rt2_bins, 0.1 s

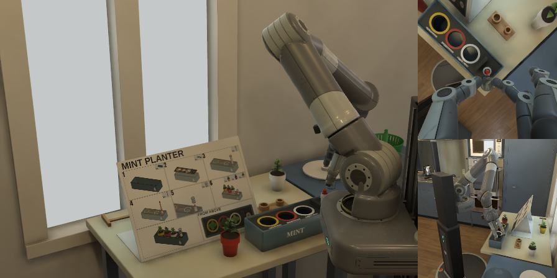R 77 -431 170, 24 -9 -97, -29 -96 1, 21, tips 0 -24 175, 30 96 176, 0 21 178, -30 95 176. Base. Camera 407 1479 1060, 2 -93 -37, -100 -2 -1

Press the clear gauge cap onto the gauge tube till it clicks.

0 133 127 124 128 128 128 245 128 128 128 128 128 128 128 128 128 128 128 128 128 128 128
